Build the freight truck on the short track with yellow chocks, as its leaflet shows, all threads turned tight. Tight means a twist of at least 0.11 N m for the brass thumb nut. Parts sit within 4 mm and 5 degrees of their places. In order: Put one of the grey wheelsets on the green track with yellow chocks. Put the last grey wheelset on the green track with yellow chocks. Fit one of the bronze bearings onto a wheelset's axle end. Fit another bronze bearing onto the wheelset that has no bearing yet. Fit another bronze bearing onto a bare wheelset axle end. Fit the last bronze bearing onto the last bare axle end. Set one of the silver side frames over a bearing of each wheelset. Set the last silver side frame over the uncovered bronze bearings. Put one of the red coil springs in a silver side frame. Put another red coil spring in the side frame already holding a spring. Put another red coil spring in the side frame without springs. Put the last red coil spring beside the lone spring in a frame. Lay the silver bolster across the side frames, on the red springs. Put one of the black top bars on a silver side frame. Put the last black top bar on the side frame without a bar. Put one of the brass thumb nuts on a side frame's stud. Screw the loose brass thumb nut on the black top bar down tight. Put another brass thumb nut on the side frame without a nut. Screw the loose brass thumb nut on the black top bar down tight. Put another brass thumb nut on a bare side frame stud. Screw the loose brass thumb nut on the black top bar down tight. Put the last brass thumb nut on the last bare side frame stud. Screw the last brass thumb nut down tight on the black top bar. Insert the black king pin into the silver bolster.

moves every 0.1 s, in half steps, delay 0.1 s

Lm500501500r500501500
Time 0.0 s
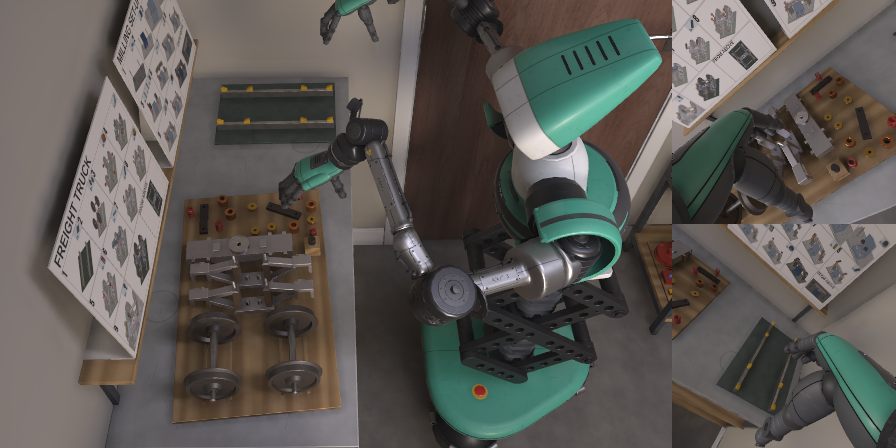C552 R504747583499600500400499497096t515488623i521606624m504606625r487607622l472604602e584755616 L485767476501600500600499503096t515512623i521394624m504394625r487393622l472396602e543750404

R489504492499500504500 Lt500494501i500506501m500506500r500506500l500504502
R469508478497498510500 Lt500489501i500511501m500512500r500512500l500509504
R448516463496498517500 Lt500488501i500512501m500512500r500512500
R431522451495498521500 Lt500487500i500512500m500512500r500512500l500504502
R426526442494496525500 Lt500488500i500511500m500512500r500512500l501506503
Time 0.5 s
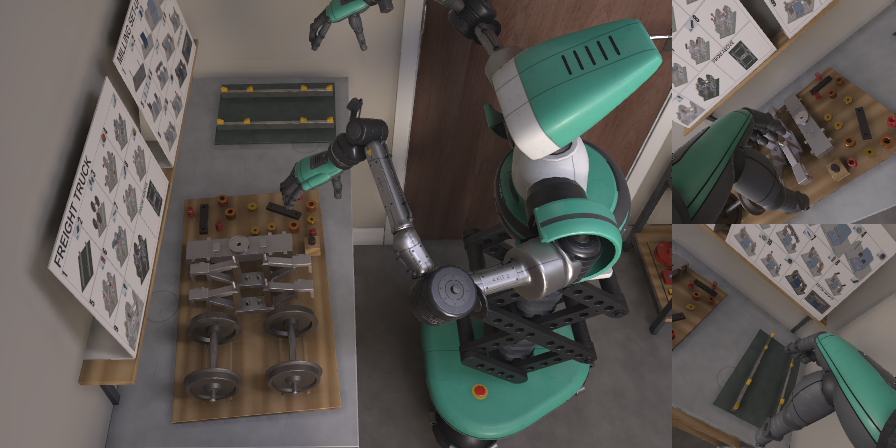C552 R493750576488599498401488496096t515488623i521606624m504606625r487607622l472604602e581756615 L485767476501600500600499503075t515498624i521408626m504408625r488407622l472404606e543750404

R425528440492494529500 Lt500488500i500511500m500512500r500512500l501510503
R429530435489492529500 Lt500488500i500511500m500512500r500512500l500515502
R433530428486490530500 Lt500489500i500511500m500512500r500512500l500514501
R441532424485488528500 Lt500498500i500501500m500501500r500505500l500507500
R448532421482488529500 Lt501486498i500508499m500504499r500504500l500506500
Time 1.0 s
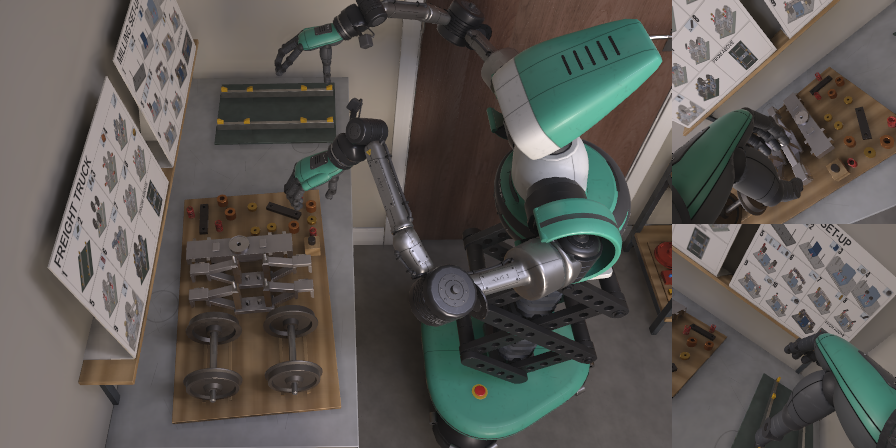C552 R473758557465592486408463490096t515488623i521606624m504606625r487607622l472604602e574761613 L485767476501600500600499503043t515482624i521424626m504425625r488425622l473422609e543750404

R456532420479486529500e487520494 Lt500499500i500503500m500503500
R468532421478484528500 Li500501500m500501500
R477530425478484528500 Lt500490498i500507499m500504500
R488530428477486525500 Lt500501500i500501500m499500500
R497528432475486524500 Lt500491498i500506499m500503499
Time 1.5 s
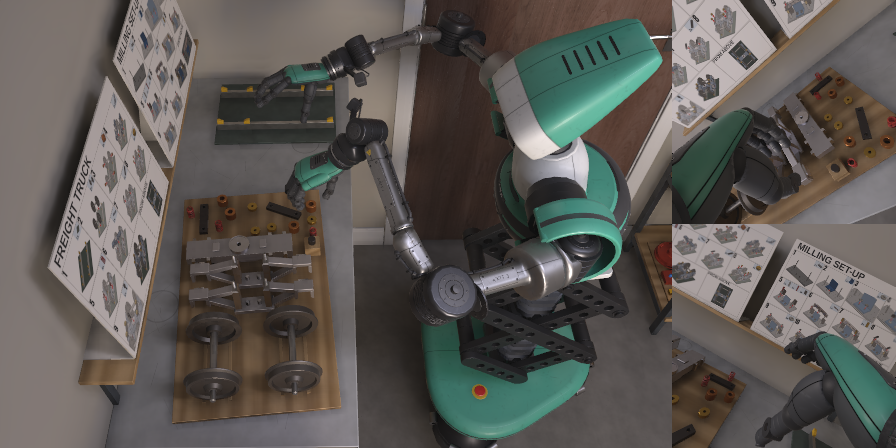C552 R464766535446576463422439488096t515488623i521606624m504606625r487607622l472604602e570768611 L485767476501600500600499503028t516473623i521431625m504428625r488427622l472425609e543750404

R503526436474484523500 Lt499506501i500497500m500499500
R513526440474484523500 Li500497500
R521524446474484523500 Lm500499501
R527524451474484523500
R534526455475484521500
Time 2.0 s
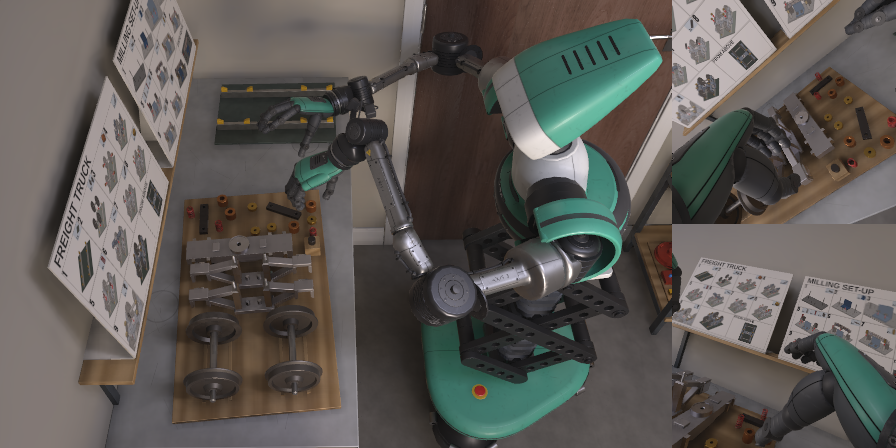C552 R467772518440552439439421494096t515488623i521606624m504606625r487607622l472604602e571785607 L485767476501600500600499503036t514479624i521428625m504427625r488427622l472425609e543750404

R543528464473486520500
R551528473472488522500
R561532480471488524500
R571538486473490525500
R582544495477492523500
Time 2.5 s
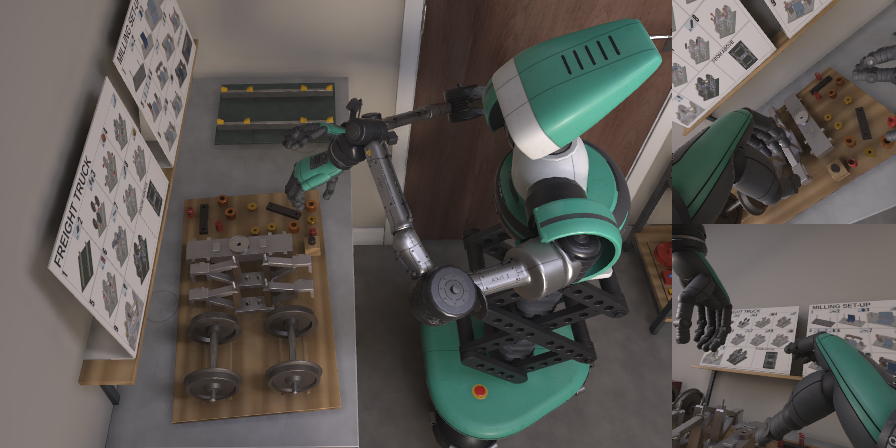C552 R483780510441521422456410508096t515488623i521606624m504606625r487607622l472604602e588818590 L485767476501600500600499503036t514479624i521428625m504427626r488427622l472425609e543750404

R590548500479494522500
R593550504483496520500
R590554508488498516500e613524445
R590556508495500514500e608506459
R589558506500502510500e601490471
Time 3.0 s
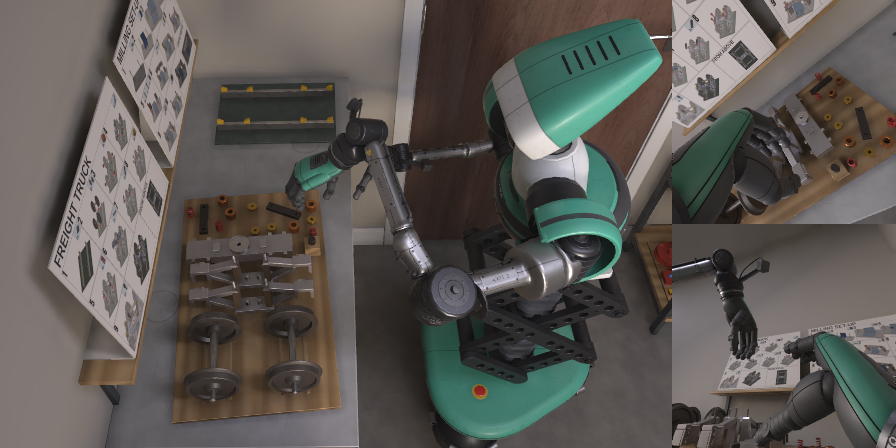C552 R505792511441503419470406518096t515488623i521606624m504606625r487607622l472604602e614828576 L485767476501600500600499503036t514479624i521428625m504427626r488427622l472425609e543750404

R586560507505504506500e598478479
R580564508510508503500
R569562507514512498500
R551556507513514495500
R533544506512512494500
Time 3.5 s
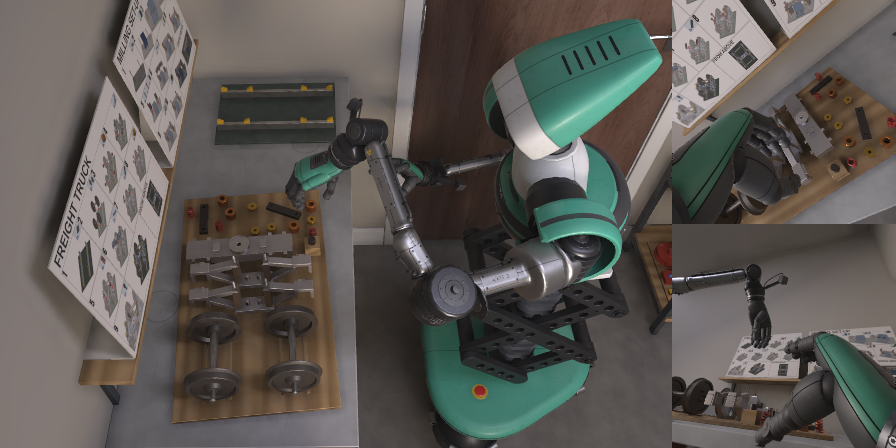C552 R528811513434509426473404512096t515488623i521606624m504606625r487607622l472604602e644820568 L485767476501600500600499503036t514479624i521428625m504427626r488427622l472425609e543750404

R518530506509510494500
R508516503507506497500
hold
hold
hold
B501498496
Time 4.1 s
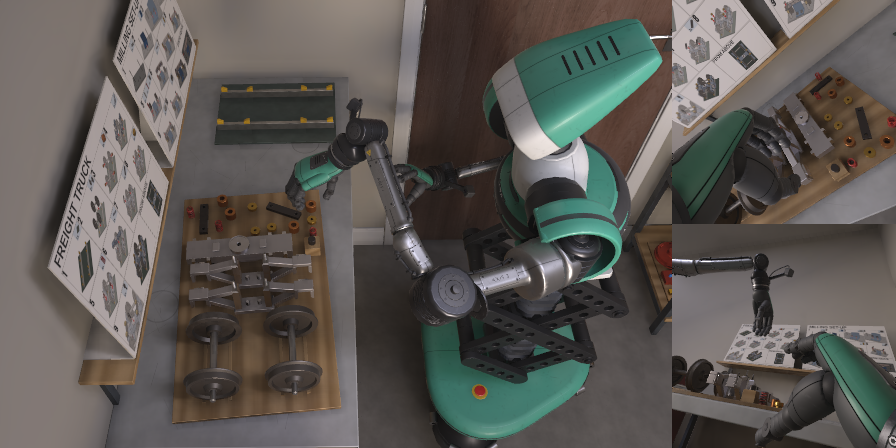C552 R530816514431515429472404508096t515488623i521606624m504606625r487607622l472604602e648818567 L485767476501600500600499503036t514479624i521428625m504427626r488427622l472425609e543750404

B502494487
B504489475
B507484463
B509479452
B510475442
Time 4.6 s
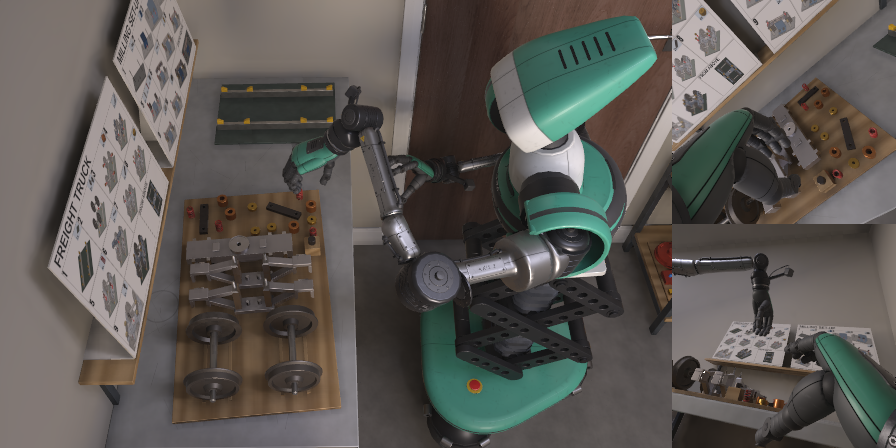C552 R530815524426515435472404510096t515488623i521606624m504606625r487607622l472604602e651818569 L483766490501600500600499495036t514479624i521428625m504427626r488427622l472425609e535750414

B511471434
B511469429
B511467426
B512467425
B512468426
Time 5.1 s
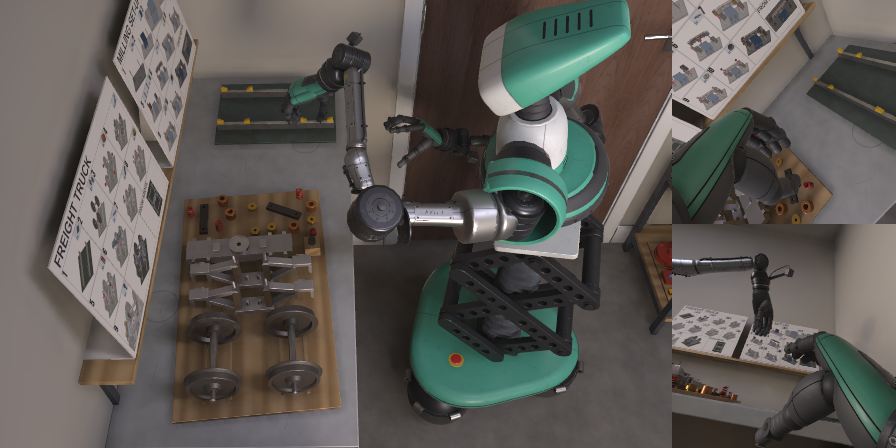C552 R537816567411515458476404518096t515488623i521606624m504606625r487607622l472604602e668818576 L482767547501600500595499468036t514479624i521428625m504427626r488427622l472425609e510750465

L501498498 B512469429
B511471435
B509475443
B508480453
B507485464
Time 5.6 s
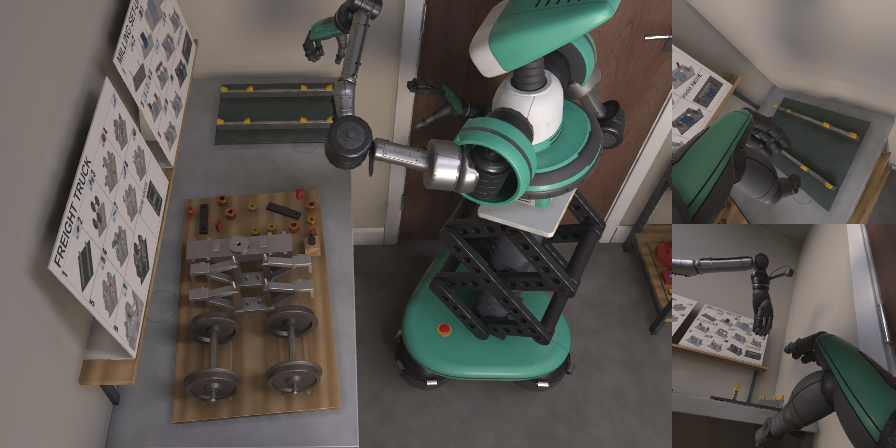C552 R553816602403514481481405523096t515488623i521606624m504606625r487607622l472604602e681818578 L494767596501600499584499446036t514479624i521428625m504427626r488427622l472425609e502750506

B504490476
B502495489
hold
hold
hold
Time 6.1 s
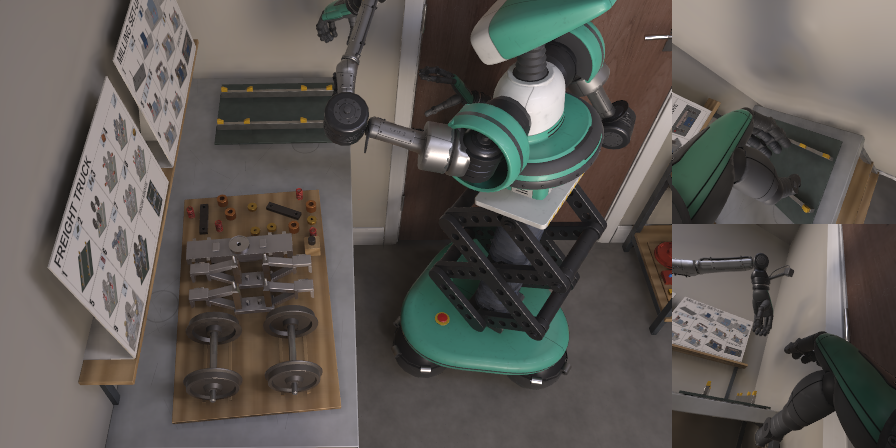C552 R558816609402514486483404524096t515488623i521606624m504606625r487607622l472604602e684818578 L499766606500600499581499441036t514479624i521428625m504427626r488427622l472425609e501750514

hold
hold
hold
hold
L497502476
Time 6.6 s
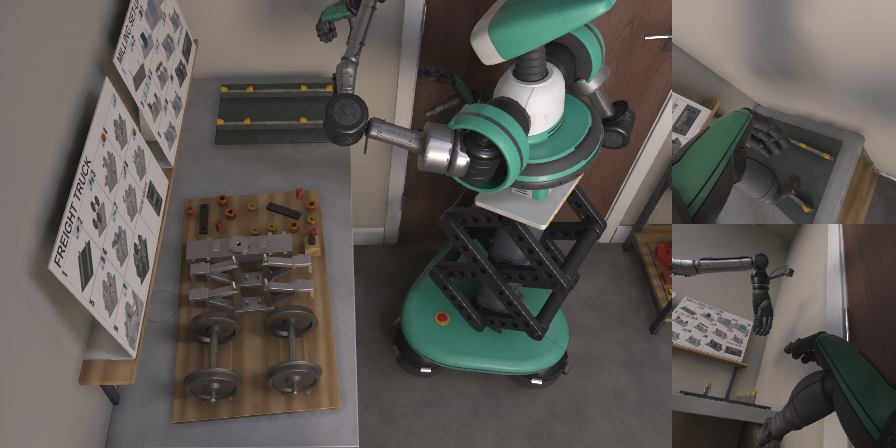C552 R558816609402515486483404524096t515488623i521606624m504606625r487607622l472604602e683818578 L499766606501600499581499441036t514479624i521428625m504427626r488427622l472425609e501750514

L494506449501498498500
L488510423
L488510406500498497500
L488512399500498497500
L487512398500498497500e509512394
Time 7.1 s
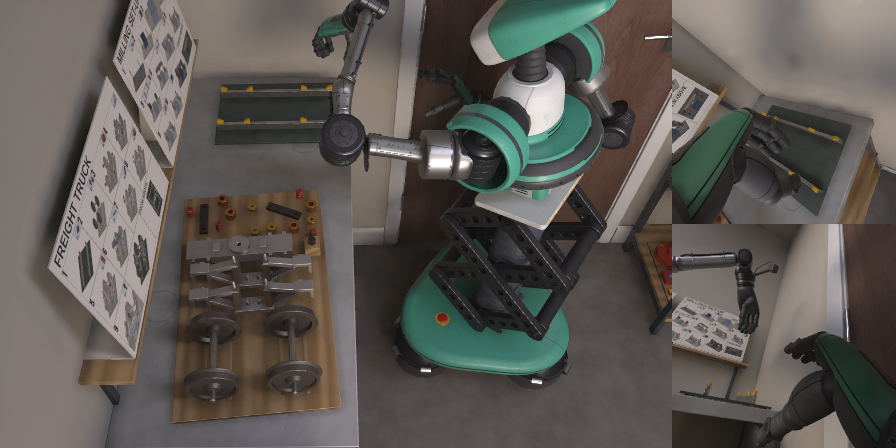C552 R558816609402515486483404524096t515488623i521606624m504606625r487607622l472604602e683818578 L497769588502600501582499442036t514479624i521428625m504427626r488427622l472425609e499755494

L485514396500498497500
L485514396500496497500
L485514396500496497500
L484512398500496497500
L484512398501494498500
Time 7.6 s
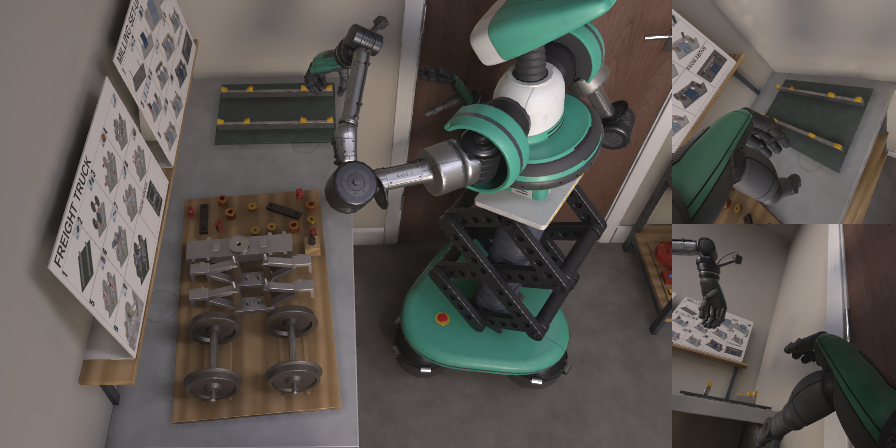C552 R558816609402515486483404524096t515488623i521606624m504606625r487607622l472604602e683818578 L492773560504600502583498445036t514479624i521428625m504427626r488427622l472425609e508758464

L483514400500494500500
L481514398500494500500
L481514398500492500500
L480514397502492501500
L480514397502492501500e601496434
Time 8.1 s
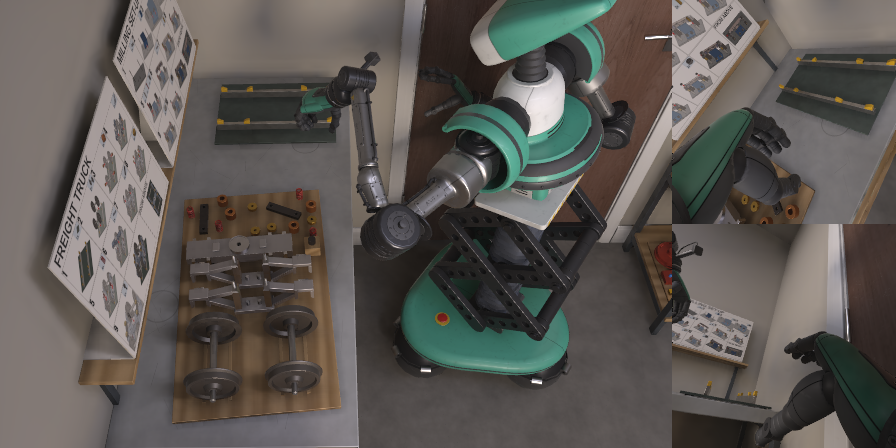C552 R558816609402515486483404524096t515488623i521606624m504606625r487607622l472604602e683818578 L487777532503600503587499450036t514479624i521428625m504427626r488427622l472425609e531757439

L481512398500492500500e596500448
L481512398500490500500e593500458
L481514398500490500500e589502468
L484510398499490502500e579506478
L485510396497490500500e570510484
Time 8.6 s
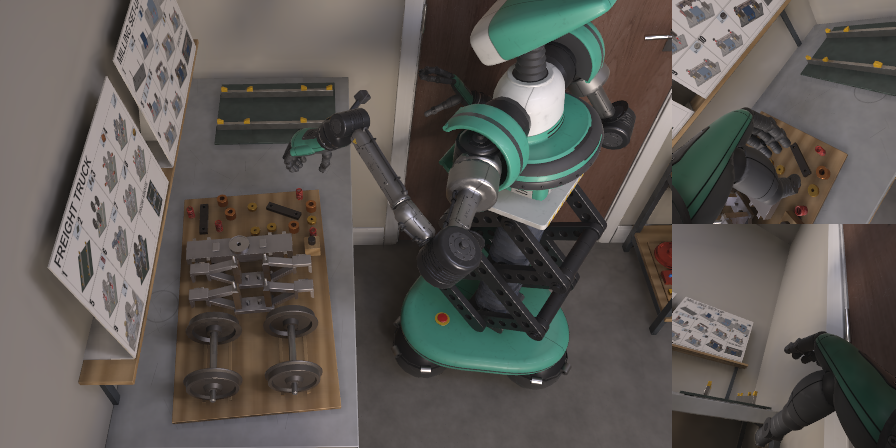C552 R558816609402515486483404524096t515488623i521606624m504606625r487607622l472604602e683818578 L482781504502600505591500458036t514479624i521428625m504427626r488427622l472425609e556758428

L485510396498490499500
L486508399498490499500
L487508398497488498500
L490508397497488498500
L490506397496488499500e533510499
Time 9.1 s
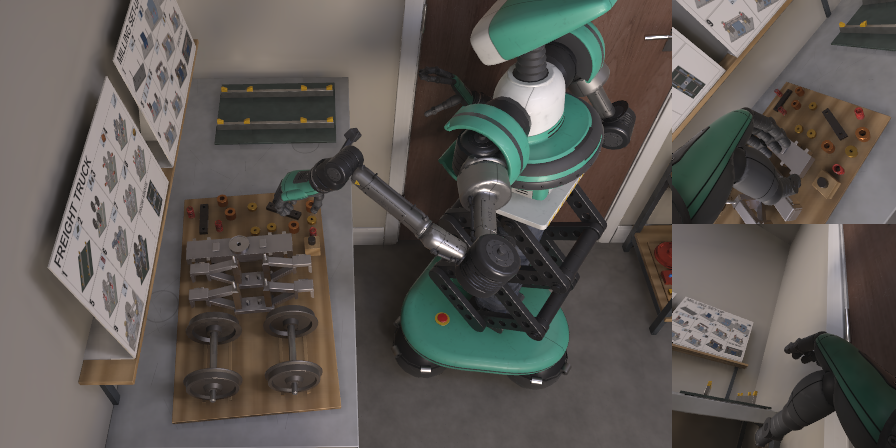C552 R558816609402515486483404524096t515488623i521606624m504606625r487607622l472604602e683818578 L478783476503600504594498467036t514479624i521428625m504427626r488427622l472425609e571759426

L491506398497488500500
L492508397497486500500
L494508398497486500500
L496506399497484500500
L497506397497484500500
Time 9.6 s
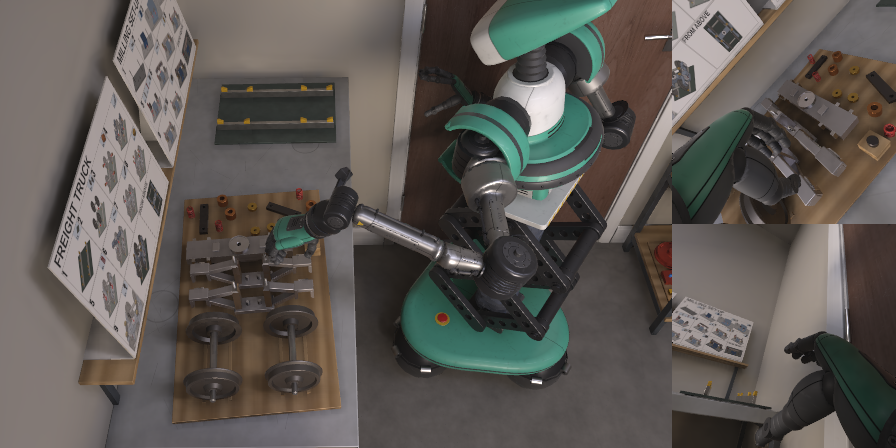C552 R558816609402515486483404524096t515488623i521606624m504606625r487607622l472604602e683818578 L475785450502600503597498478036t514479624i521428625m504427626r488427622l472425609e576760426

L500506397497484500500e504506501
L500506397497482500500
L499506401498482503500
L501506412498484503500
L500504427497488500500
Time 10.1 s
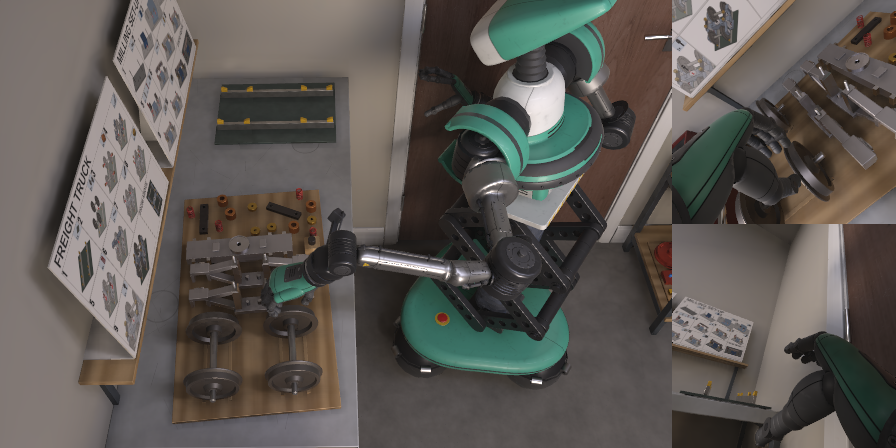C552 R558816609402515486483404524096t515488623i521606624m504606625r487607622l472604602e683818578 L474787420501600501600499495036t514479624i521428625m504427626r488427622l472425609e578761426

L500502448497492500500
L499500467499494502500
L500500483
hold
hold
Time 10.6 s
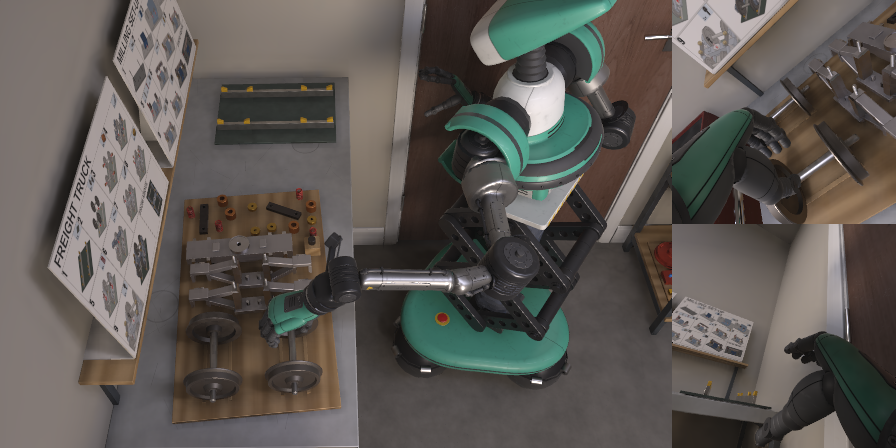C552 R558816609402515486483404524096t515488623i521606624m504606625r487607622l472604602e683818578 L474788409500600501600500501036t514479624i521428625m504427626r488427622l472425609e577761426

hold
hold
L499522502
L500546503
L500562503
L499570502
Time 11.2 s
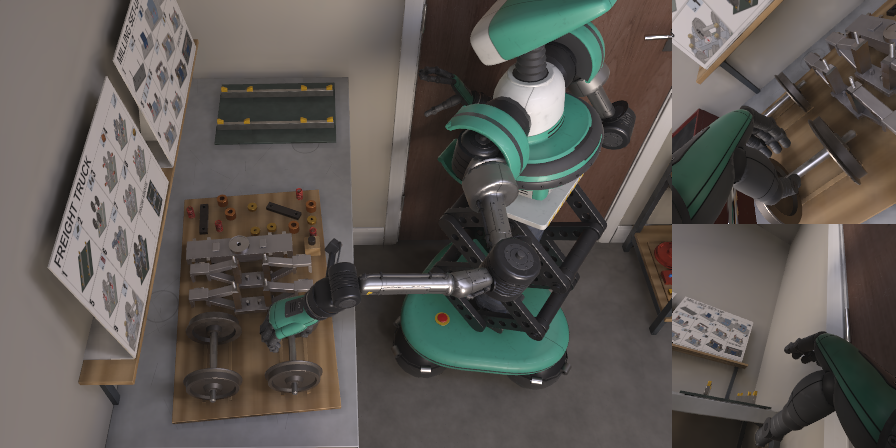C552 R558816609402515486483404524096t515488623i521606624m504606625r487607622l472604602e683818578 L474796409500600501600500501036t514479624i521428625m504427626r488427622l472425609e579763426

L499560502
L500546500
L502534501e502518501
L502524501e502514501
L500512500
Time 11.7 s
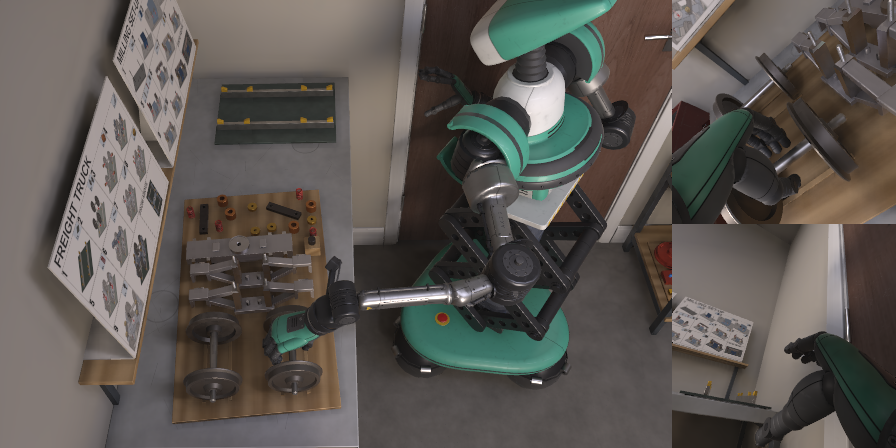C552 R558816609402515486483404524096t515488623i521606624m504606625r487607622l472604602e683818578 L474809410500600501600500501036t514479624i521428625m504427626r488427622l472425609e580768427

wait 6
L499498502
hold
hold
hold
Lt501495500i500504500m500506499r500505500l500505500
hold
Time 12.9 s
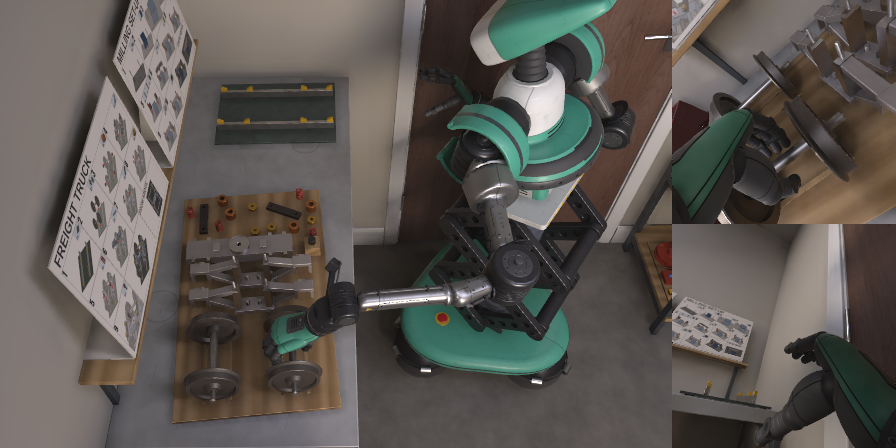C552 R558816609402515486483404524096t515488623i521606624m504606625r487607622l472604602e683818578 L474809410500600501600500501034t515478624i521428625m504428625r488428622l472426609e580767427

Lt500495500i500504500m500505500r500505500l500505500
Lt500496500i500504500m500504500r500505500l500505500
Lt500497500i500504500m500504500r500505500l500505500
Lt500496500i500504500m500505500r500505500l500505500
Lt500496500i500504500m500504500r500505500l500505500
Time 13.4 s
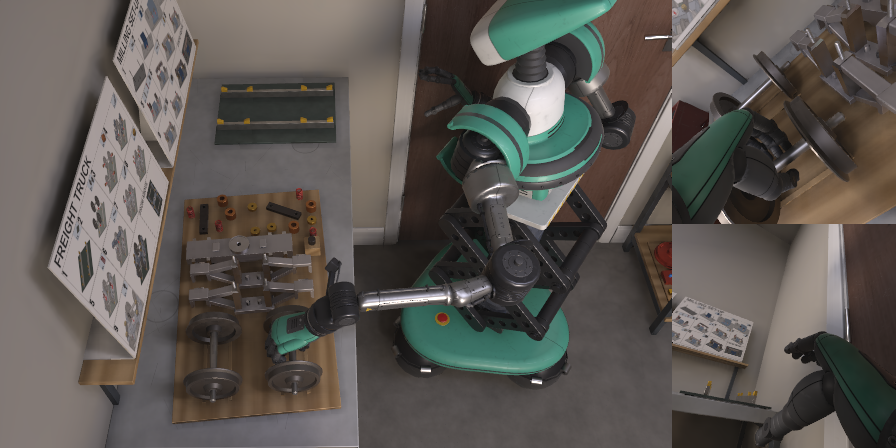C552 R558816609402515486483404524096t515488623i521606624m504606625r487607622l472604602e683818578 L474809410500600501600500501020t515471624i521435625m504437625r488436622l472435609e580767427

Lt500496500i500504500m500504500r500505500l500505500
Lt500496500i500504500m500505500r500505500l500505500
Lt500496500i500504500m500505500r500505500l500505500
Lt500496500i500504500m500505500r500505500l500505500
Lt500496500i500504500m500503500r500501500l500505500
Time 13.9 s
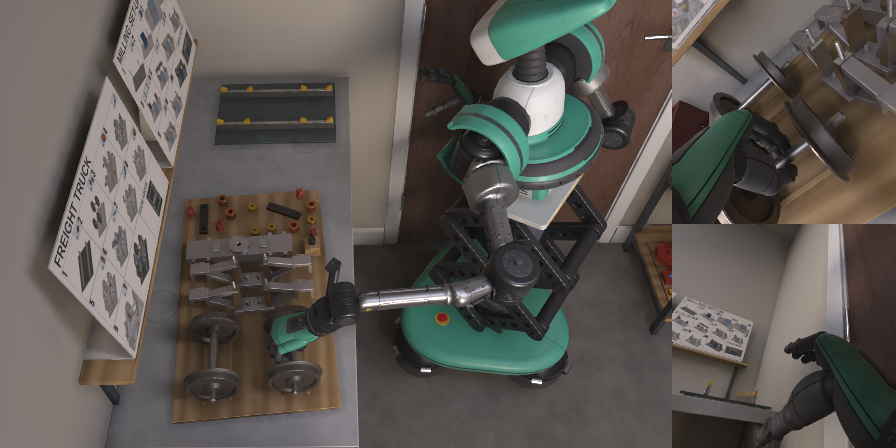C552 R558816609402515486483404524096t515488623i521606624m504606625r487607622l472604602e683818578 L474809410500600501600500501009t515466624i521440625m504442625r487442622l472442609e580767427

Lt500501500i500505500m500499500l501504500
Lt501487496i500506498m500504498r500503499l501501500
Lt503475489i499512495m501508496r501505498
Lt504465482i499517491m501511495r501506497l500501499
Lt504468483r501506497l500503499
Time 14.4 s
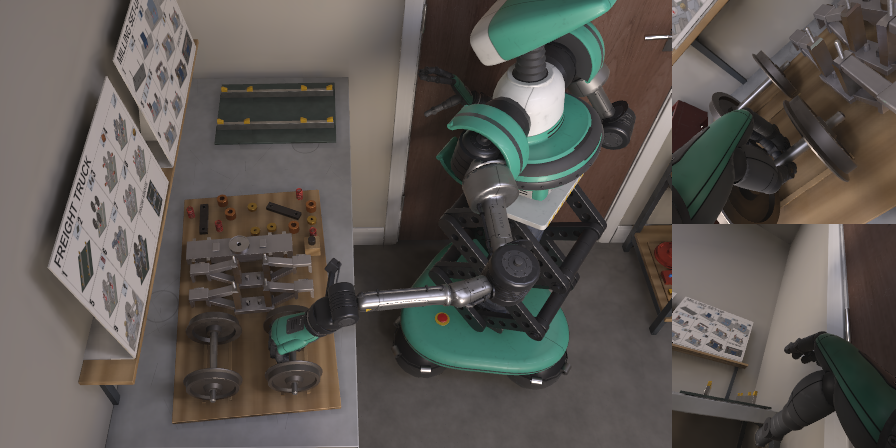C552 R558816609402515486482404524096t515488623i521606624m504606625r487607622l472604602e683818578 L474810410500600501600500501002t516461623i521444625m504445625r488444622l473445609e580768427

Lt503469484i499517493
Lr500505498
L502494501500498500500i498517493
hold
hold
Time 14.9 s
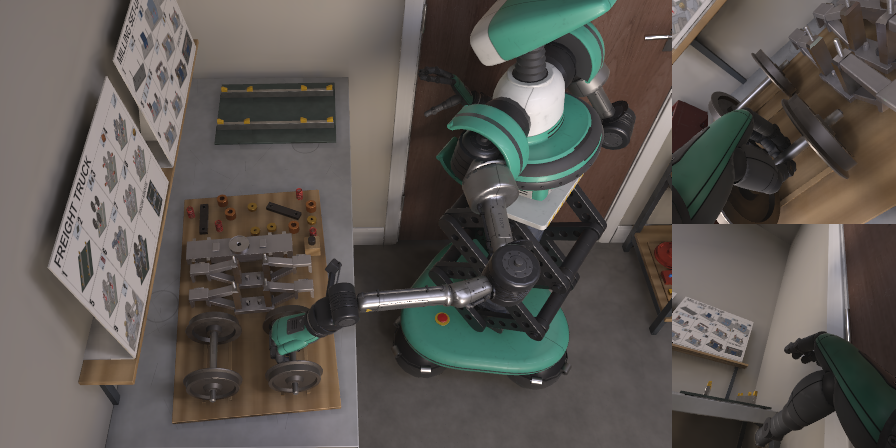C552 R558816609402515486482404524096t515488623i521606624m504606625r487607622l472604602e683818578 L474810410500600500600500501001t516461623i522444625m505446625r487444621l472446609e580768427

hold
hold
L502490501
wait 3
L500468503
L501448506
L501432513t503469483
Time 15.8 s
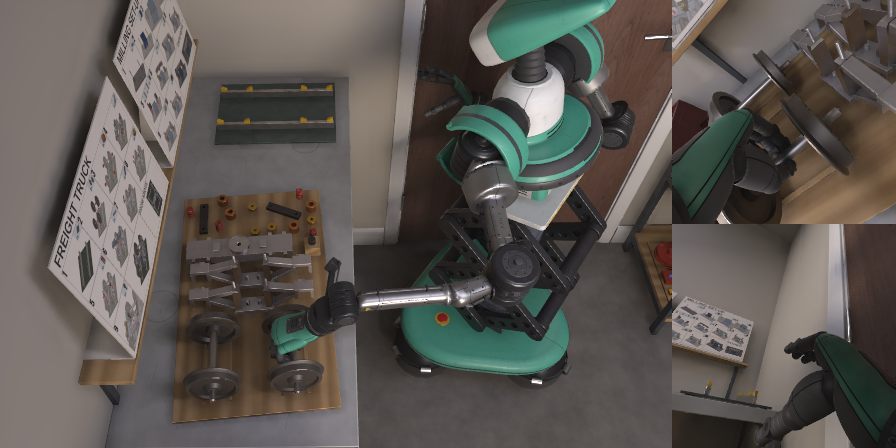C552 R557816608402515486482404524096t515488623i521606624m504606625r487607622l472604602e683818578 L474807410501600501600499501001t517460623i522443625m504446625r487445621l472447609e580767427

L503428520
L505410535499502502500
L504404550
L503408566497504500500
L502416577498504499500e488482499
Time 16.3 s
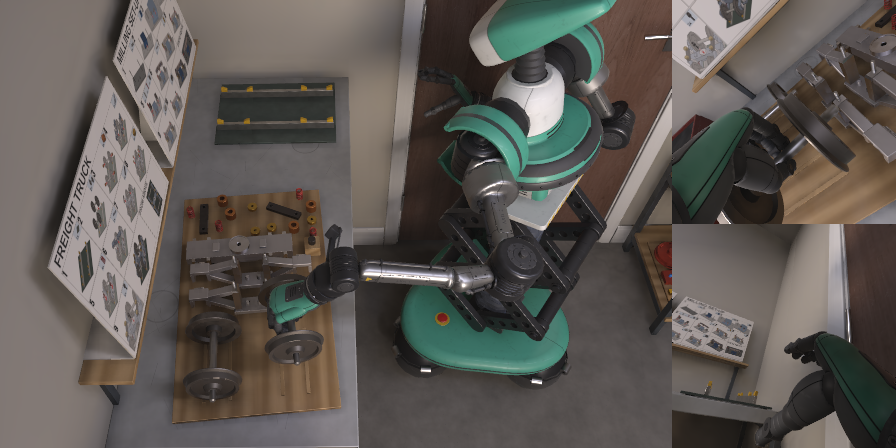C552 R557815608402515486482404524096t515488623i521606624m504606625r487607622l472604602e683818578 L474789418501600500600499500000t517460623i522443625m504446625r487445621l472448609e579761426

L496426588498504499500
L489438595498504499500
L486454600498504499500
L480466604500504500500
L480472604500504500500
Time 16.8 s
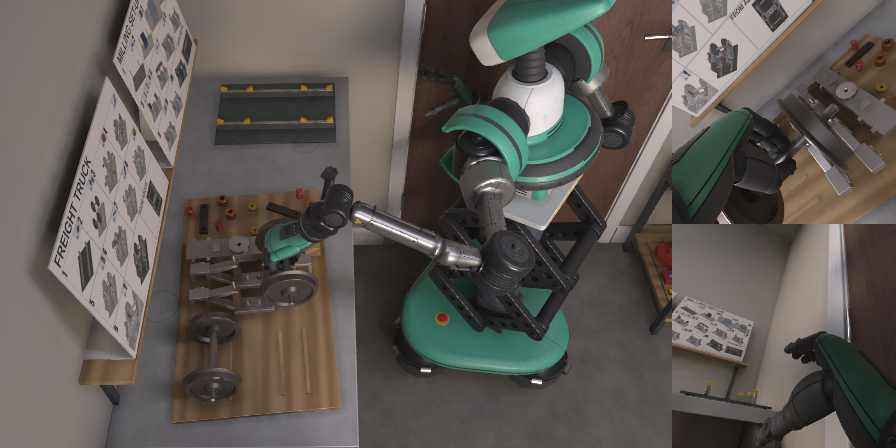C552 R557816608402515487482404524096t515488623i521606624m504606625r487607622l472604602e683818578 L472776443502600499600498496000t517460623i522443625m504446625r487445621l472448609e574756426

L480474604498504499500
L480474604498504499500e438492505
L479476605498504499500e430498509
L478474604500504500500e424498515
L479476605500504500500e419500521
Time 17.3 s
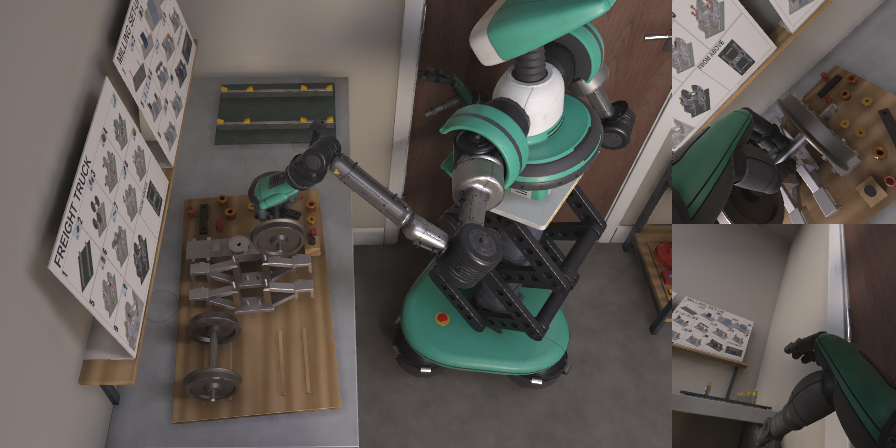C552 R557816608402515487482405524096t515488623i521606624m504606625r487607622l472604602e683818578 L465773474504600498600495492000t517460623i522443625m504446625r487445621l472448609e554753429

L479476603499504502500e414504528
L479480603e409512536
L474480602500502500500e404518545
L472486602e404526557
L470488601499502502500e405532568
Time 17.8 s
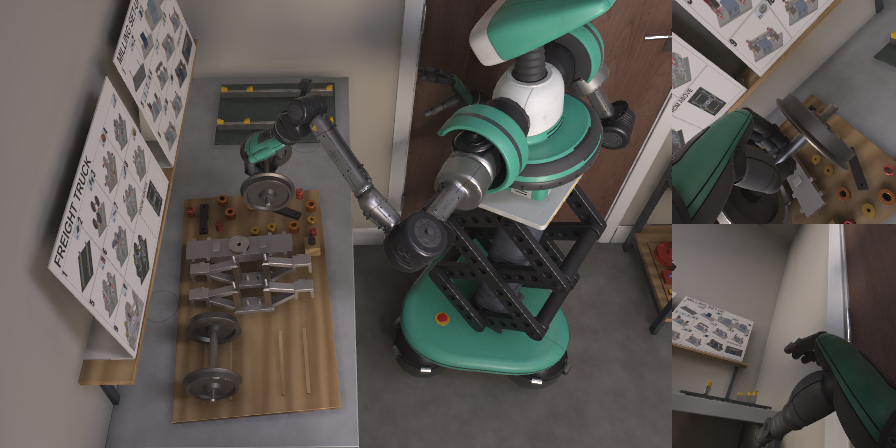C552 R557816608402515487482404524096t515488623i521606624m504606625r487607622l472604602e683818578 L457771502505600498599495490000t517459622i522443625m504446625r487445621l472448609e529756440

L468492600e412534572
L467492599e423526578
L467494599500500503500e432522582
L465494598
L465496598
